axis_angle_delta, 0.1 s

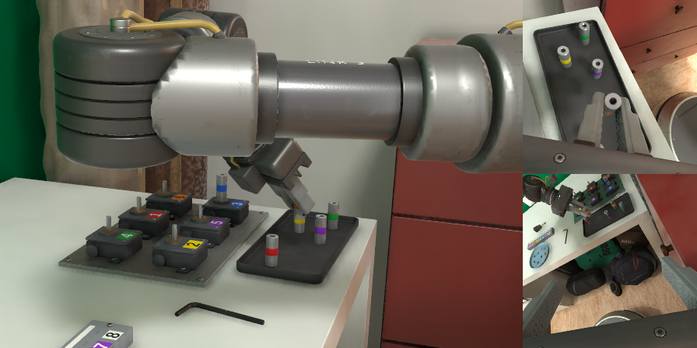R 451 77 1021, -8 81 -58, 93 -16 -34, 110. L 352 523 810, 52 -44 -73, -64 -77 0, 15. Camera -583 427 1098, 95 15 -26, 16 -99 3

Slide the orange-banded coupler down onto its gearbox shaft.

right position: 0.0 0.1 -0.1
left position: 2.4 3.7 1.3; rotation: -0.02 0.04 1.00 5.3; gripper: 0.0
